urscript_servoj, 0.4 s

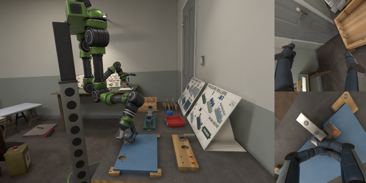R joints 71 -10 109 -40 -98 -92, 118 -539 22, 1 -1 -100, 96 27 1, 0, tips 0 1 123, 12 1 128, -12 1 127. L joints 0 -8 137 11 -108 16, 512 206 245, 86 1 -51, -49 -28 -83, 126, tips 0 75 145, 12 -74 147, -12 -74 147. Torso joints 686. Base. Camera -157 -1220 443, 44 88 -20, 89 -46 -5
servoj([1.2379, -0.1753, 1.8938, -0.6987, -1.7169, -1.6118]) # right
rq_move(255) # right
set_thumb([0.000, 0.001, 0.123]) # right
set_index([0.012, 0.001, 0.128]) # right
set_middle([-0.012, 0.001, 0.127]) # right
servoj([0.0082, -0.1460, 2.3958, 0.1834, -1.8862, 0.2717]) # left
rq_move(0) # left
set_thumb([0.000, 0.075, 0.145]) # left
set_index([0.012, -0.074, 0.147]) # left
set_middle([-0.012, -0.074, 0.147]) # left
set_torso([0.686])
set_base([0.000, 0.000, 0.0000])

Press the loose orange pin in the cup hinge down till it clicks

servoj([1.2738, -0.2697, 2.0735, -0.5877, -1.6904, -1.3712]) # right
rq_move(223) # right
set_thumb([0.000, -0.019, 0.129]) # right
set_index([0.012, 0.019, 0.130]) # right
set_middle([-0.012, 0.019, 0.131]) # right
set_base([0.000, 0.000, 0.0005])
